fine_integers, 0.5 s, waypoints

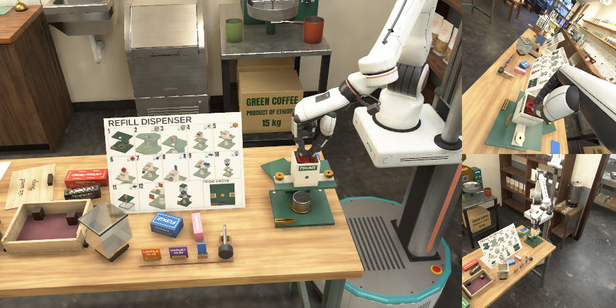R 470 344 227, 11 3 -99, 98 -17 10, 0, tips 21 54 176, 24 72 177, 9 64 89, -14 61 79, -31 59 72. Base. Camera 705 1273 940, -2 -80 -61, -100 5 -3
47034,34415,22682,23576,19964,1556,0,2108,5370,17620,2411,7235,17708,918,6418,8932,-1406,6100,7940,-3141,5916,7238,0,0,0

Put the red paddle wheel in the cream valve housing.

47014,34474,21403,23443,20093,1576,0,2306,6575,17265,2595,6088,17283,914,6417,8953,-1420,6124,7878,-3092,5915,7260,-16,10,-2
